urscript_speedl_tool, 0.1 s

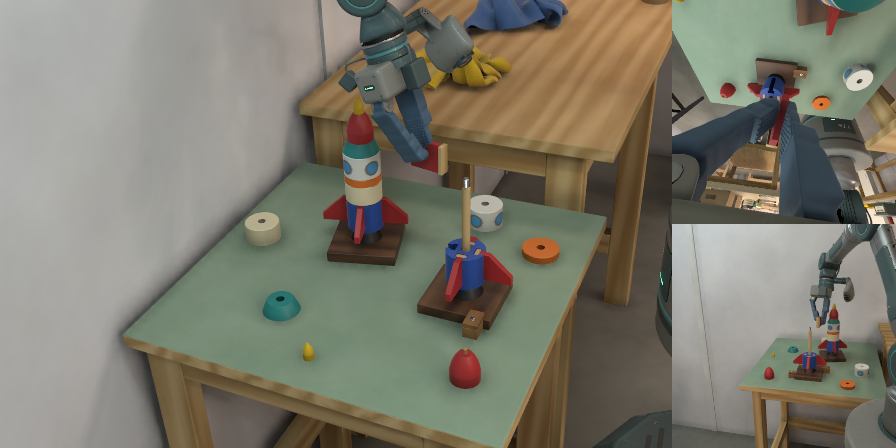R 81 611 1131, 29 93 -22, 62 0 79, 8. Base. Camera 823, -4 54 84, 100 7 0

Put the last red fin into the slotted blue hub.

speedl(in_tool([-0.018, -0.090, 0.095, -0.22, 0.02, -0.48]), a=5)
rq_move(255)
set_base([0.000, 0.000, 0.00])
